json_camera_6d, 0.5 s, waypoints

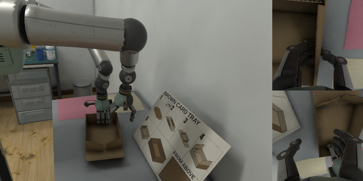R -77 141 953, -17 89 43, -96 -5 -27, 90, tips 0 -57 146, 23 51 147, 0 51 147, -23 51 147. L -192 170 1080, -7 89 45, -21 -46 86, 3, tips 0 9 140, 23 -12 143, 0 -12 143, -23 -11 144. Base. Camera 670, 8 -89 -45
{"right": {"position": [-0.077, 0.141, 0.953], "rotation": [0.221, 0.454, -0.863, -0.961, -0.050, -0.272], "gripper": 0.090, "thumb": [0.000, -0.057, 0.146], "index": [0.023, 0.051, 0.147], "middle": [0.000, 0.051, 0.147], "ring": [-0.023, 0.051, 0.147]}, "left": {"position": [-0.192, 0.170, 1.080], "rotation": [-0.975, 0.040, -0.220, -0.214, -0.455, 0.864], "gripper": 0.003, "thumb": [0.000, 0.009, 0.140], "index": [0.023, -0.012, 0.143], "middle": [0.000, -0.012, 0.143], "ring": [-0.023, -0.011, 0.144]}, "base": [0.000, 0.000, 0.000]}

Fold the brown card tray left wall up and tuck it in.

{"right": {"position": [-0.057, 0.128, 0.991], "rotation": [0.220, 0.459, -0.861, -0.951, -0.095, -0.294], "gripper": 0.079, "thumb": [0.000, -0.052, 0.145], "index": [0.023, 0.051, 0.147], "middle": [0.000, 0.051, 0.147], "ring": [-0.023, 0.050, 0.146]}, "left": {"position": [-0.193, 0.181, 1.082], "rotation": [-0.974, 0.036, -0.223, -0.214, -0.455, 0.864], "gripper": 0.000, "thumb": [0.000, -0.010, 0.131], "index": [0.023, -0.005, 0.140], "middle": [0.000, -0.002, 0.140], "ring": [-0.023, -0.001, 0.140]}, "base": [0.000, 0.000, 0.000]}
